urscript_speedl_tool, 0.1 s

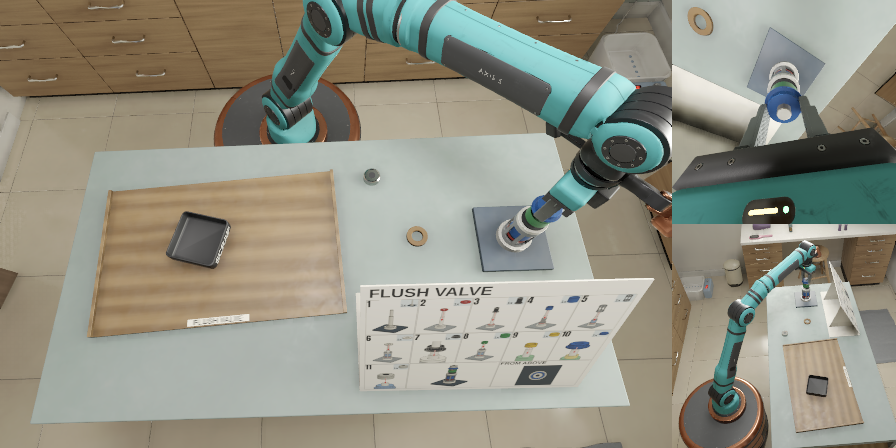R 366 625 277, 0 100 0, 73 0 68, 42. Base. Camera 1688, -3 93 37, 100 3 0

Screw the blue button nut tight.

speedl(in_tool([0.002, 0.009, 0.002, 0.01, 0.05, -2.00]), a=5)
rq_move(116)
set_base([0.000, 0.000, 0.00])
